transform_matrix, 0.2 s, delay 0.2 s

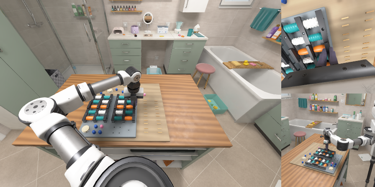R 682 -39 77, 1 2 -100, -15 -99 -2, 11. Base. Camera 251 -13 588, 71 -11 -70, -16 -99 0
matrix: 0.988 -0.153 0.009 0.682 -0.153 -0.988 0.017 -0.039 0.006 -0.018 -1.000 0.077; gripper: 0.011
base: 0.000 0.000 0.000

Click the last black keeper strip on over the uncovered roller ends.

matrix: 0.988 -0.153 0.009 0.682 -0.153 -0.988 0.016 -0.039 0.007 -0.017 -1.000 0.057; gripper: 0.000
